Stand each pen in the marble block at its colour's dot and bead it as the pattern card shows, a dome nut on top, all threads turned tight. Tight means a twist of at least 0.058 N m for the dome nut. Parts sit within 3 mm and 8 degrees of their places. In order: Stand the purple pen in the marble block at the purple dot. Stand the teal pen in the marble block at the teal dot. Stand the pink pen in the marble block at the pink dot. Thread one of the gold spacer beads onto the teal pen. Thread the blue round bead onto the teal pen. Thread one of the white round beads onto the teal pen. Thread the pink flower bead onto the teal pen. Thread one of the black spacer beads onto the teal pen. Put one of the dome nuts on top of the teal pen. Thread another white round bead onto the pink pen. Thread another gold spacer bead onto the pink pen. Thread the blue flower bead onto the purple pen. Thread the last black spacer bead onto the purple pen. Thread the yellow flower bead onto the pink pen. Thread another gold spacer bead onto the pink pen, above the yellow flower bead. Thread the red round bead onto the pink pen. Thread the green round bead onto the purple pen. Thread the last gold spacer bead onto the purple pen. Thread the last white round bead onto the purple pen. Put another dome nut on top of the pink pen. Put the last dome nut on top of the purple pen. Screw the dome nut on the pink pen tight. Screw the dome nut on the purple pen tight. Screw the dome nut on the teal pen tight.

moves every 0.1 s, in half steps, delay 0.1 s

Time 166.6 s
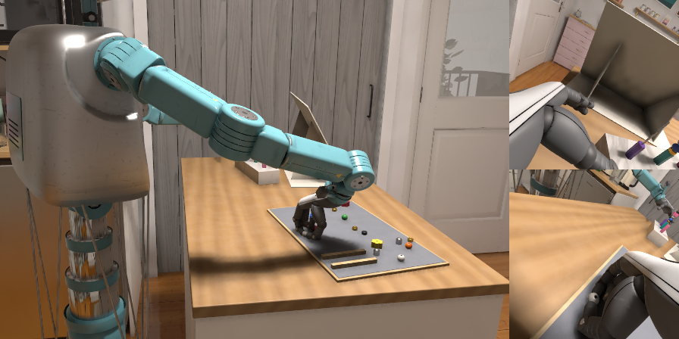C516 R534614512485598491450500587004t518532606i518559608m507544570e493544480 L487591690548537420418488445096t515512623i521394624m504394625e398559662

R500498500m500500497
R500490500m500500497
R499478501
R498462510500502500500m500501498
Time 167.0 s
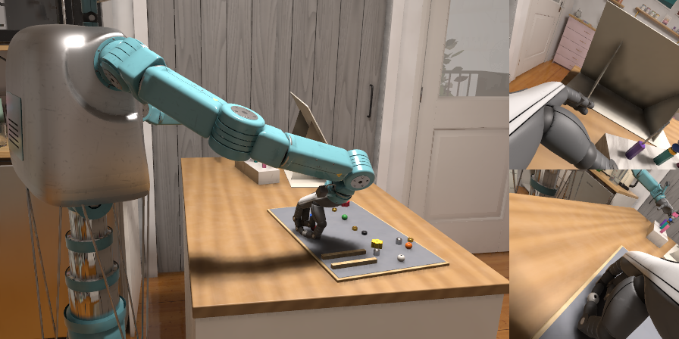C516 R534613512485598491450500587004t518533606i518559608m507544567e493543479 L487591690548537420418488445096t515512623i521394624m504394625e398559662

R497448524500506500500
R494438551500512500500
R490436576500516500500e502474487
R487436591500518500500
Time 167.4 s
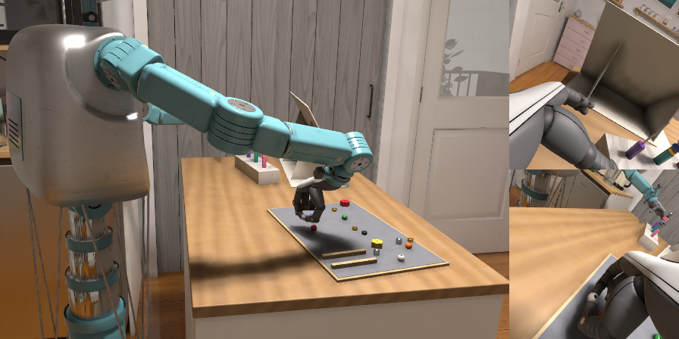C516 R533602520485599492455501589004t518533606i518559608m507545565e493538475 L487591690548537420418488445096t515512623i521394624m504394625e398559662

R487440594501520501500
R487450597501520501500
R487458600501522501500
R485466604500524500500
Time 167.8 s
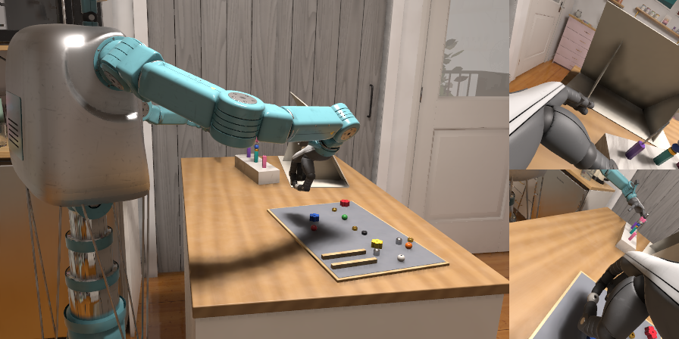C516 R529590540483598493468501595004t518533606i518559608m507545565e495537478 L487591690548537420418488445096t515512623i521394624m504394625e398558662

R485474607501524499500
R485476607503522500500
R485476607501522501500
R485476607500524500500e522506552
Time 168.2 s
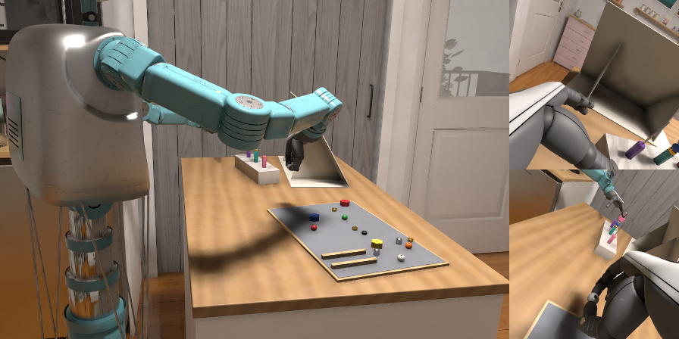C516 R526584563482598497485501599004t518533606i518559608m507545565e498541487 L487591690548537420418488445096t515512623i521394624m504394625e398558662

R485476607501524499500
R485474607501524499500
R485476607500522500500
R485476607500522500500
